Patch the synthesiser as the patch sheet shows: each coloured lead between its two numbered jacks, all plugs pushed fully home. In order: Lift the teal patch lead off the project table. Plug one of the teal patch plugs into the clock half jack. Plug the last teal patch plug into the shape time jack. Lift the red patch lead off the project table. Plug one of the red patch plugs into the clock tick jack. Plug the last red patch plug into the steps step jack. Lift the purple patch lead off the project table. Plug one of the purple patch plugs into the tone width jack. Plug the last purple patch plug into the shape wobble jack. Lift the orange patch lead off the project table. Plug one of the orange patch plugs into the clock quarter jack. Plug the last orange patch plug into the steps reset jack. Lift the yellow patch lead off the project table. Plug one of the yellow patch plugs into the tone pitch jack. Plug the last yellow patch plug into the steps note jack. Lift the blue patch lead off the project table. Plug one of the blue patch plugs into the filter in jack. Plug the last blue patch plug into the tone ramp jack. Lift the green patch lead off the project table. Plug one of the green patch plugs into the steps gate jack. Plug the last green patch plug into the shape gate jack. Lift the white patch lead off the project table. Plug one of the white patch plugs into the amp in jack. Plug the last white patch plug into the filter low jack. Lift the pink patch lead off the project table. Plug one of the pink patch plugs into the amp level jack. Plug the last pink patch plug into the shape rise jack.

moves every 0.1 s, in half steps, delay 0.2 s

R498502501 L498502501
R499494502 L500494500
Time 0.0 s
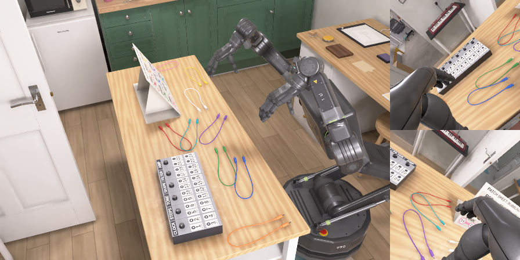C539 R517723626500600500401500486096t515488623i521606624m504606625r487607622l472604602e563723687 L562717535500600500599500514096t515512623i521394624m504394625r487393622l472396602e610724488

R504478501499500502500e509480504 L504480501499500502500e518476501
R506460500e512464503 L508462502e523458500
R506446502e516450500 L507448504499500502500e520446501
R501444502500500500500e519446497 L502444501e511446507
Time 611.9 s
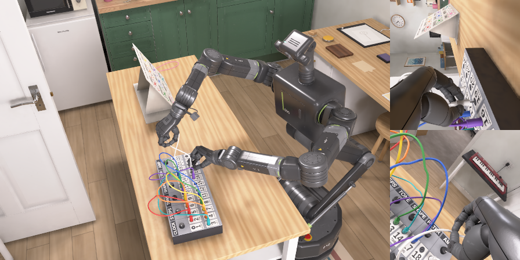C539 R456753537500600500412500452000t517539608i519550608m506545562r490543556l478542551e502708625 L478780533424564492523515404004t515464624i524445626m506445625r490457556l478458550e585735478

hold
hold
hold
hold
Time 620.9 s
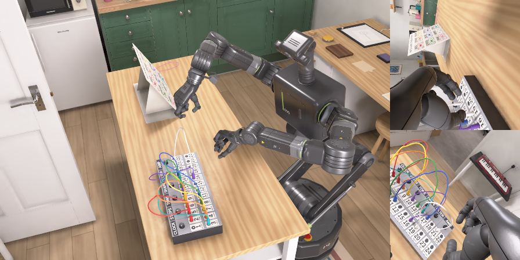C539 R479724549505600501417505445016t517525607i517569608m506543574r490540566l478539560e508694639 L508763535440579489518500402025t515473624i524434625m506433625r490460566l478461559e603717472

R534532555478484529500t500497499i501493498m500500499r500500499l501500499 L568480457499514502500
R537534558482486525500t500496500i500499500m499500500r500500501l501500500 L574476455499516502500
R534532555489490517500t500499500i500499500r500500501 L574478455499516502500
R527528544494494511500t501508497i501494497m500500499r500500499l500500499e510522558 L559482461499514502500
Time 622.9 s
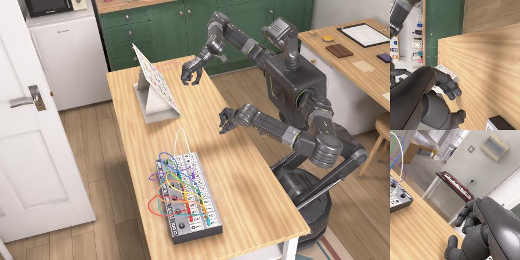C539 R476735622471594481421465449008t518530607i518563608m506543574r490540566l478539560e517705721 L511754564438577513479499402025t515473624i524434625m506433625r490460566l478461559e596728490

B503466463
B503453451
B503449448
B503453452
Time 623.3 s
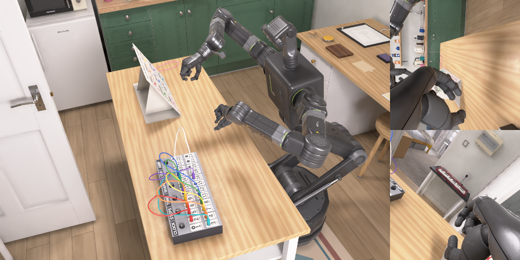C539 R474734634469594485418466454008t518530607i518563608m506543574r490540566l478539560e520705734 L505755574438576519472501404025t515473624i524434625m506433625r490460566l478461559e584728499

B502465464
B501483482
R517490471
hold
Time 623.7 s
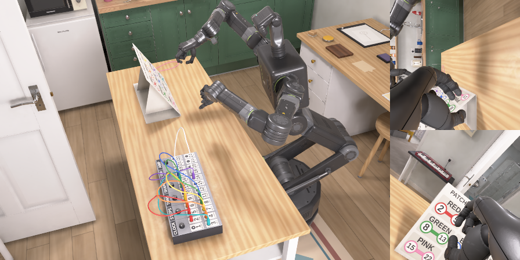C539 R468736676469594486412466466008t518530607i518563608m506543574r490540566l478539560e530705763 L490755612442578525459499409024t515473624i524434625m506433625r490460566l478461559e561728521

L509498491502500502500
hold
L497502514
hold
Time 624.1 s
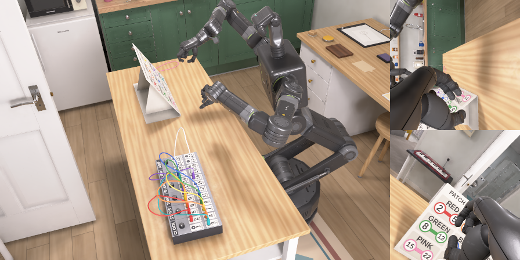C539 R470734673467594488413465466008t518530607i518563608m506543574r490540566l478539560e530703763 L492755609441576527459500409024t515473624i524434625m506433625r490460566l478461559e563729521

L502502494
hold
hold
hold
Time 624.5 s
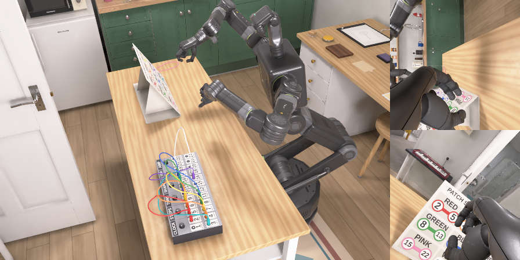C539 R469735675468594488412465467008t518530607i518563608m506543574r490540566l478539560e530704764 L491755612441577526459500409024t515473624i524434625m506433625r490460566l478461559e562728522

R496510520498512498500
R493518540496526496500
R489528557495540492500
R487532567493548489500
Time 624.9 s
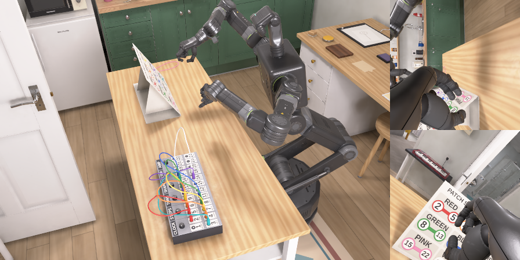C539 R469735676468594488411466469008t518530607i518563608m506543574r490540566l478539560e530704764 L491755612441577526459500409024t515473624i524434625m506433625r490460566l478461559e562728522

R484534575493552489500e507516515
R484536579493554489500e507516515
R481536585493554489500e507520517
R479540589493552489500e505526516
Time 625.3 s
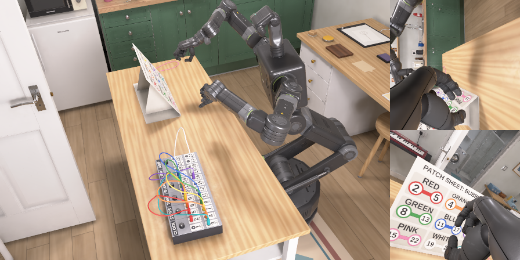C539 R465742690471596493404471501008t518530607i518563608m506543574r490540566l478539560e532707767 L491755612441577526459500409024t515473624i524434625m506433625r490460566l478461559e562728522

R479540593493552489500e505526516
R480542595493552489500e505526516
R481540593495548492500e505526516
R481542593495544492500e505526514
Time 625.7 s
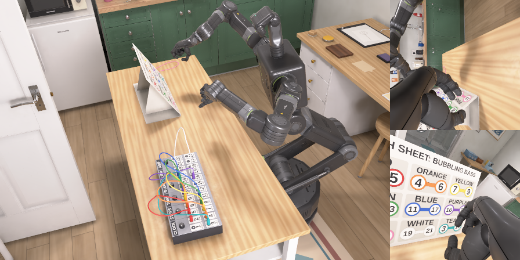C539 R461750710478597497410480538008t518530607i518563608m506543574r490540566l478539560e533710770 L491755611441577526459500409024t515473624i524434625m506433625r490460566l478461559e562728522

R479542593495540492500
R478542595495540492500
R478540597496536494500
R480540595496532494500
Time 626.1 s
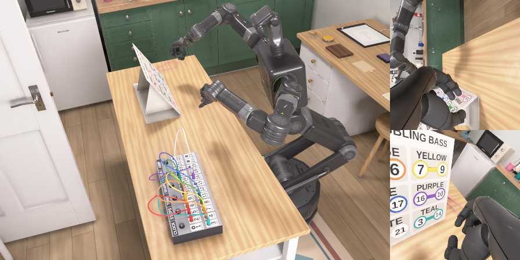C539 R456758730484599499426489566008t518530607i518563608m506543574r490540566l478539560e535715773 L491755611441577526459500409024t515473624i524434625m506433625r490460566l478461559e562728522

R480540595496530496500e500520506
R481540593496530496500e496514502
R481540593498526496500
R480542595498522496500
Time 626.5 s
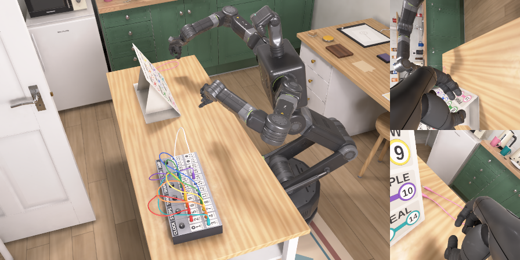C539 R450767750489599499444495583008t518530607i518563608m506543574r490540566l478539560e536720776 L491755612441577526459500409024t515473624i524434625m506433625r490460566l478461559e562728522

R480540595498518498500
R480540595498518498500
R480540595498514498500e477516488
R481540591500510500500e473514486
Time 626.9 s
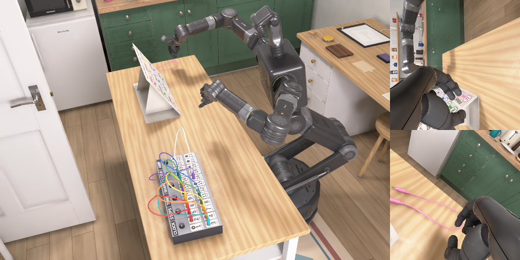C539 R445776770492600498458498591008t518530607i518563608m506543574r490540566l478539560e536724777 L491755612441577526459500409024t515473624i524434625m506433625r490460566l478461559e562728522

R483538591500508500500e469520483
R483538589500506500500e462522479
R486530571500504500500
R492520546
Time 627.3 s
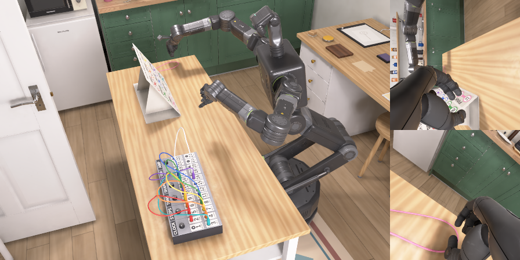C539 R440784790494600497467500594008t518530607i518563608m506543574r490540566l478539560e533727776 L491755611441577526459500409024t515473624i524434625m506433625r490460566l478461559e562729522

R498508520502502502500
R502502504
hold
hold
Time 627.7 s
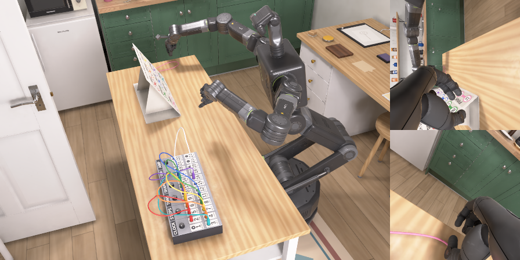C539 R437789802494600497469501595008t518530607i518563608m506543574r490540566l478539560e530729774 L491755612441577526459500409024t515473624i524434625m506433625r490460566l478461559e562728522

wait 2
R505498492
hold
R507498493
hold
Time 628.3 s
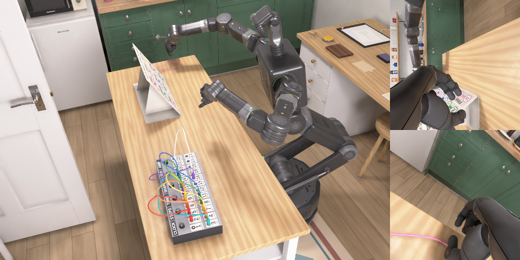C539 R437789802493600498469500595008t518530607i518563608m506543574r490540566l478539560e530729774 L491755612441577526459500409024t515473624i524434625m506433625r490460566l478461559e562728522

hold
hold
R506520498500498500500
R508540499500496500500
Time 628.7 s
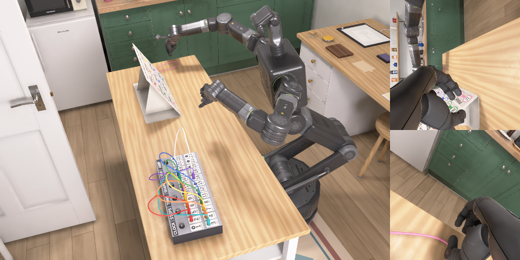C539 R437789802493600498469500595008t518530607i518563608m506543574r490540566l478539560e530729774 L491755612441577526459500409024t515473624i524434625m506433625r490460566l478461559e562728522

R510556499
R510556499500498500500
R510546497500498500500
R508532497
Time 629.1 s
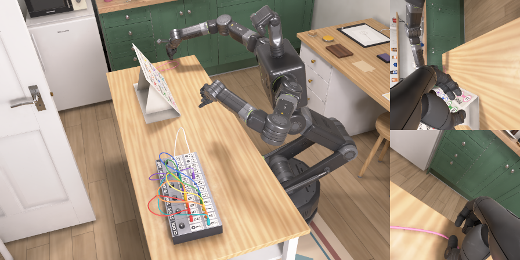C539 R438798802494600498467500594008t518530607i518563608m506543574r490540566l478539560e530732774 L491755612441577526459500409024t515473624i524434625m506433625r490460566l478461559e562728522

R506518496
R504512496
hold
hold
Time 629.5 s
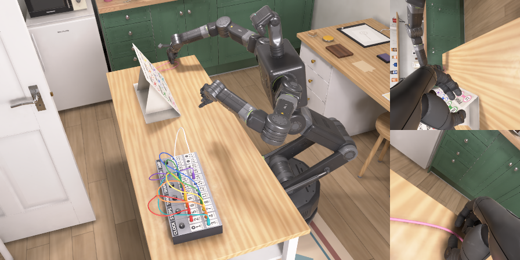C539 R439804802494600498466500594008t518530607i518563608m506543574r490540566l478539560e530735774 L491755612441577526459500409024t515473624i524434625m506433625r490460566l478461559e562728522

hold
Rt500505500i500496500
R504504496
Ri500495500
Ri500496500
Ri500496500
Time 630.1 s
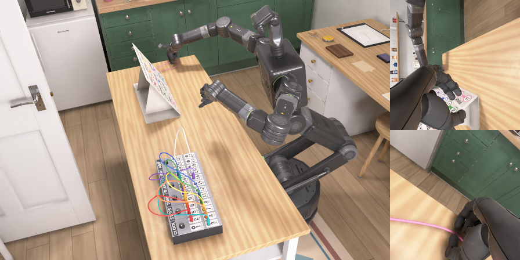C539 R438804802493600498466500594004t517533606i518561607m506543574r490540566l478539560e529735774 L491755611441577526459500409024t515473624i524434625m506433625r490460566l478461559e562728522

Rt500501500i500496500
Rt500502500i500496501
Rt500503501i500496501
Ri500496501
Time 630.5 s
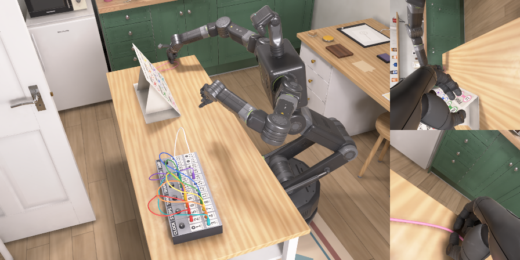C539 R438804802493600498466500594000t517536606i519556607m506543574r490540566l478539560e529735774 L491755611441577526459500409024t515473624i524434625m506433625r490460566l478461559e562728522

Rt500503500i501496500
R506504496t500504500i501496500
R506504496i501495499
Rt500502500i500498500
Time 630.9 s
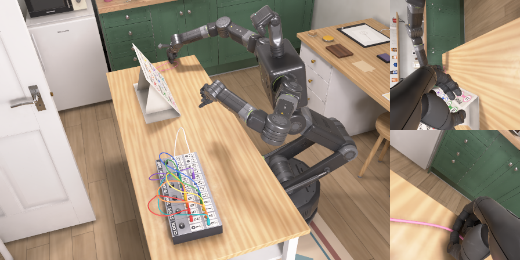C539 R438804802493600498467500594000t517538607i519553608m506543574r490540566l478539560e529735774 L491755611441577526459500409024t515473624i524434625m506433625r490460566l478461559e562728522

R506504496t501508495i501492495m500500499r500500499l500500499
Rt502516489i503485489m500500497r500500497l501500497
Rt503522484i504480484
R506502496m500500497r500500497
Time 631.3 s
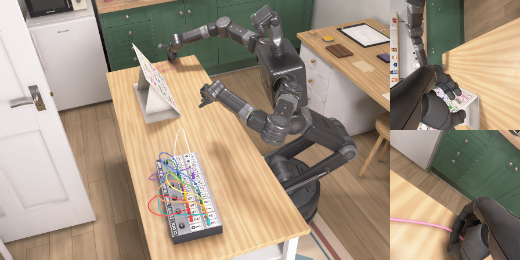C539 R438804802493600498466500594000t518539607i519552608m506543573r490540566l478539559e529735774 L491755611441577526459500409024t515473624i524434625m506433625r490460566l478461559e562728522

Rt503521485m500500497r500500497l501500497
Ri504481485m500500497
Rm500500497r500500497
Rm500500497r500500497l500500498
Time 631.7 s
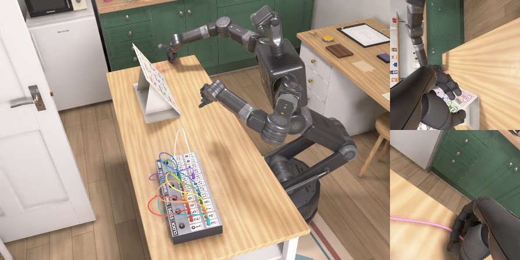C539 R438804802493600498466500594000t518539606i519552608m506543570r490540562l479539556e529735774 L491755612441577526459500409024t515473624i524434625m506433625r490460566l478461559e562728522

Rm500500497l500500498
Rm500500497r500501497l500500498
R506496496m500500497l500501498
R506486496m500501498
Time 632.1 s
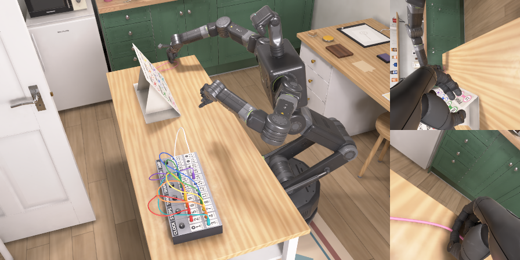C539 R438804802493600498466500594000t518539606i519552608m506543566r490540559l479539553e529735774 L491755612441577526459500409024t515473624i524434625m506433625r490460566l478461559e562728522

R504458496r499501499
R504424496m500501499l500501499
R506422496m500501499r500501499
R506458496r500501499l500501499
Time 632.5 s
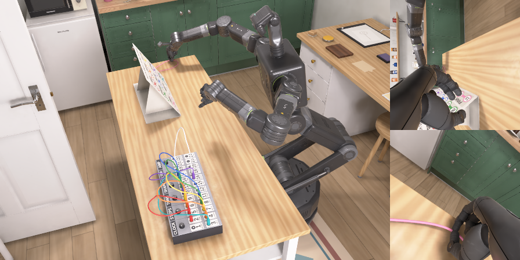C539 R438798802493600498467500594000t518539607i519552608m506544563r490541557l479540552e530734775 L491755612441577526459500409024t515473624i524434625m506433625r490460566l478461559e562728522

Rr500502499
Rl500501500
hold
hold
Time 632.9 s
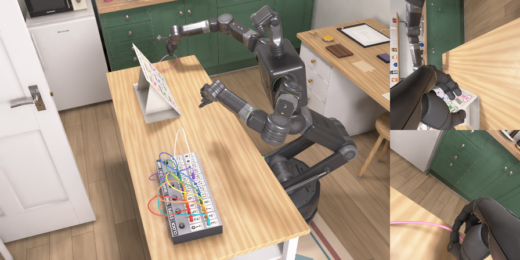C539 R438791802493600498467500594000t518539607i519552608m506545563r490543556l478542551e532731775 L491755612441577526459500409024t515473624i524434625m506433625r490460566l478461559e562728522

hold
R506498498
hold
hold
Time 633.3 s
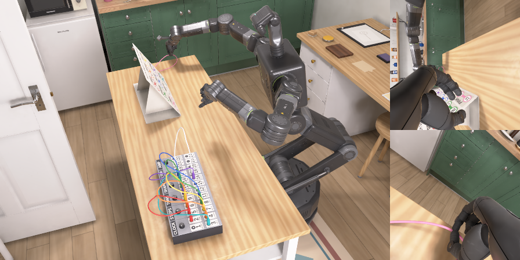C539 R438790802493600498466500594000t518539607i519552608m506545563r490543556l478542551e532731775 L491755612441577526459500409024t515473624i524434625m506433625r490460566l478461559e562728522

hold
hold
hold
R495480486506500500500
R486458473510500503500
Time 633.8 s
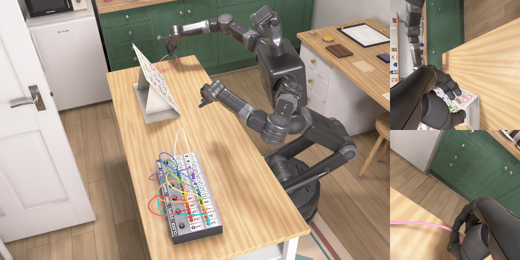C539 R438790802493600498467500594000t518539607i519552608m506545563r490543556l478542551e532731775 L491755612441577526459500409024t515473624i524434625m506433625r490460566l478461559e562728522

R475434458516500503500e461474467
R472424454520502504500
R470416451522500504500
R473416458522500504500
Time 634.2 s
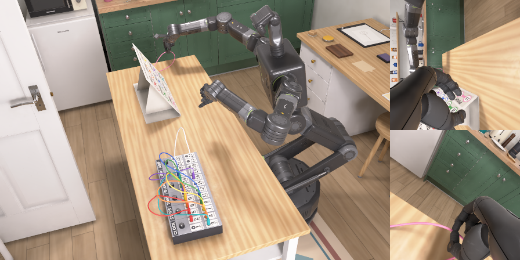C539 R434781797492599506467492594000t518539607i519552608m506545563r490543556l478542551e529728773 L491755612441577526459500409024t515473624i524434625m506433625r490460566l478461559e562728522

R479410466524502506500
R486408473524502506500e467468459 L504502498
R492404477526500504500
R495402482526500504500
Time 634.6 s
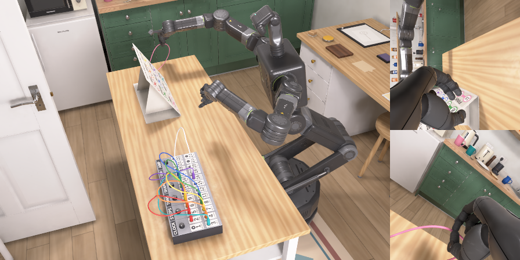C539 R428762790488597522468475592000t518540607i519552608m506545563r490543556l478542551e524721767 L491755612441577526459500409024t515473624i524434625m506433625r490460566l478461559e562728522

R497402484524502506500
R497402486524502506500 L502502498
R497404486524500504500
R499406484524500504500
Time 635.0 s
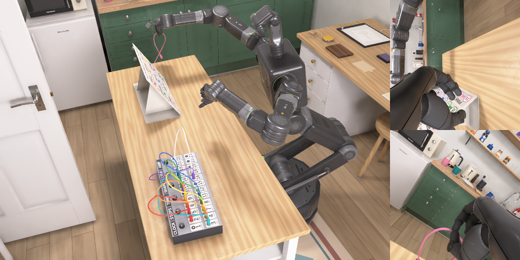C539 R426741787484591538470459586000t518540607i519552608m506545563r490543556l478542551e522713762 L491755611441577526459500409024t515473624i524434625m506433625r490460566l478461559e562728522

R508416481518494501500
R516434479510486497500
R524452480501476492500
R526466480495468490500 L502502498
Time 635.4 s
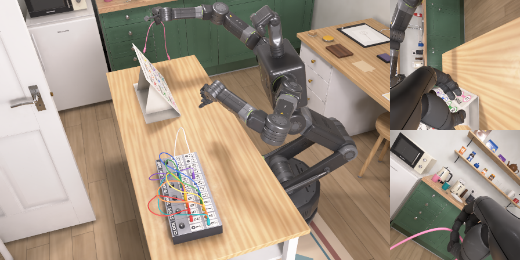C539 R426723784481584550468446578000t518540607i519552608m506545563r490543556l478542551e521707757 L491755611441577526459500409024t515473624i524434625m506433625r490460566l478461559e562728522

R530472478491464487500
R530476474489464485500
R531476468489464485500
R531476462489464485500 L504504496
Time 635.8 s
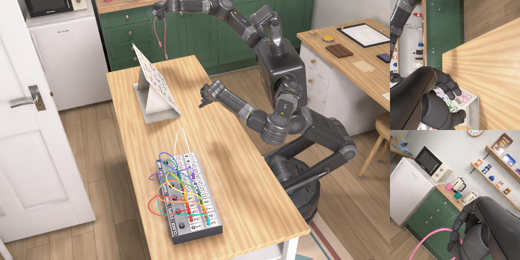C539 R431715780478588543447453570000t518540607i519552608m506545563r490543556l478542551e529705764 L491755612441577526459500409024t515473624i524434625m506433625r490460566l478461559e562728522

R534474457489464485500
R534478455491468485500
R525486468493478489500
hold
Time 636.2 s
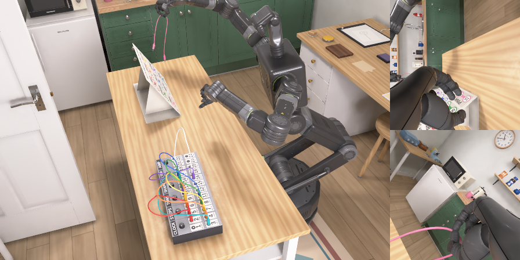C539 R437710772478593531426464557000t518540607i519552608m506545563r490543556l478542551e535704769 L491755611441577526459500409024t515473624i524434625m506433625r490460566l478461559e562728522

R502500496
hold
hold
hold
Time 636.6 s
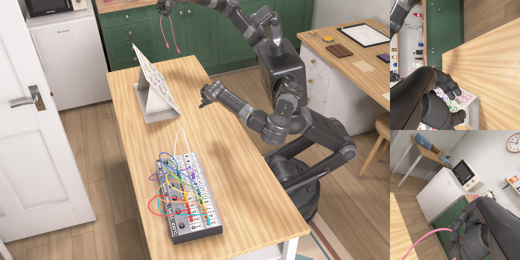C539 R438709770480594527421468553000t518540607i519552608m506545563r490543556l478542551e537704769 L491755612441577526459500409024t515473624i524434625m506433625r490460566l478461559e562728522

L502500496
hold
L502502496
hold
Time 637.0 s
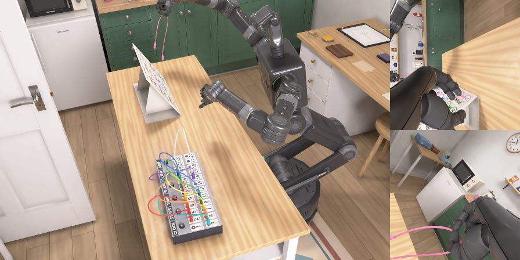C539 R439709770480594527421468553000t518540607i519552608m506545563r490543556l478542551e537704769 L491755611441577526459500409024t515473624i524434625m506433625r490460566l478461559e562728522

hold
hold
hold
R516492475496486496500e500498498
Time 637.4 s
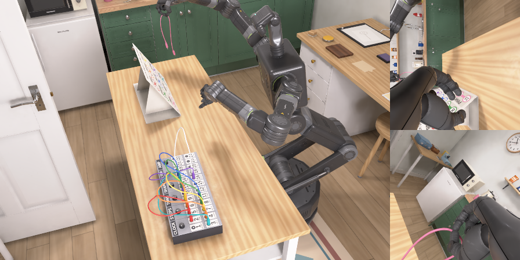C539 R439709770480594527421468553000t518540607i519552608m506545563r490543556l478542551e537704769 L491755611441577526459500409024t515473624i524434625m506433625r490460566l478461559e562729521

R528484452493472489500e506492498
R538478431491466485500i505480484
R539480417489466485500
R538484407489466485500
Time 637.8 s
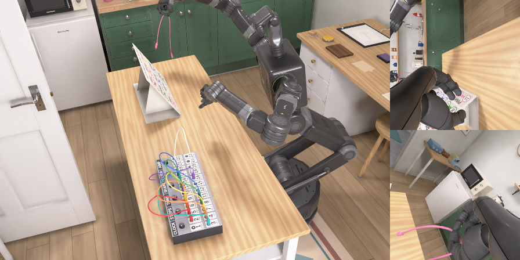C539 R443707761482596520412475541000t518540607i519552608m506545563r490543556l478542551e539702770 L491755611441577526459500409024t515473624i524434625m506433625r490460566l478461559e562729521

R536486405489468485500t503521485
R534490404491472487500e489486483 L502504496
R532492404493478489500e488482479
R530492404495480492500e482484476
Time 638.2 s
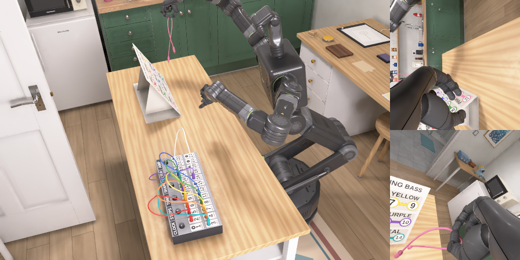C539 R450704745488599511404485523000t518540607i519552608m506545562r490543556l478542551e539701768 L491755611441577526459500409024t515473624i524434625m506433625r490460566l478461559e562729521

R528494402495482492500e480488476
R528498402494482494500e478488474
R526500402494484494500e478488472
R524500402494488494500e476486468 L502502498
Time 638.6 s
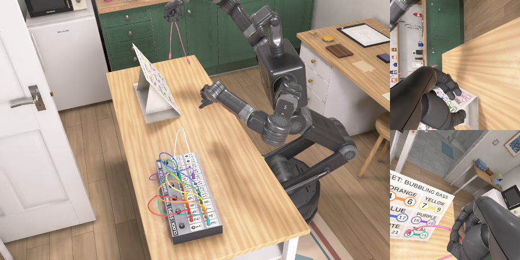C539 R456703725493600506401492510000t518540607i519552608m506545562r490543556l478542551e537696764 L491756611441577526459500409024t515473624i524434625m506433625r490460566l478461559e563729521

R524502402496490496500e475484466
R524504400496490496500e475486464
R524504400496490496500e473486460
R522504401498492496500e473488458
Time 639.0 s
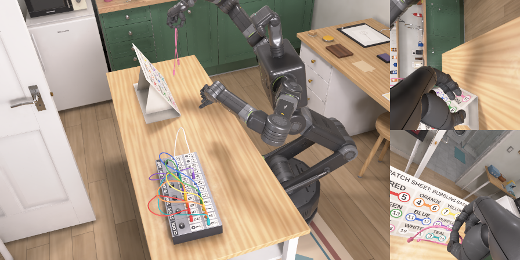C539 R461703704496600503400496501000t518540607i519552608m506545562r490543556l478542551e534692757 L491756611441577526459500409024t515473624i524434625m506433625r490460566l478461559e562729521

R520506401498492498500e472488454 L502502498
R520506399498494498500e474488450
R520508401498496498500e476486446
R520508399
